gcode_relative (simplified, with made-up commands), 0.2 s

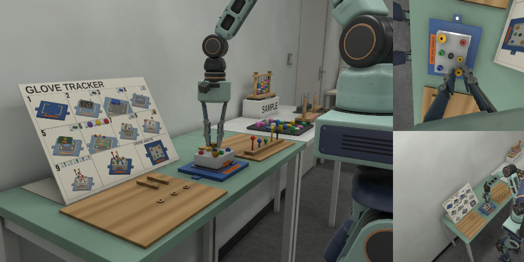R 448 -46 901, 0 1 -100, 91 41 0, 20. Base. Camera -53 812 1147, 54 -82 -22, -83 -55 1

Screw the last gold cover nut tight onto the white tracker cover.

G91 G1 X0.6 Y-0.1 Z-0.1 A0.2 B0.1 C-25.7 S13.6
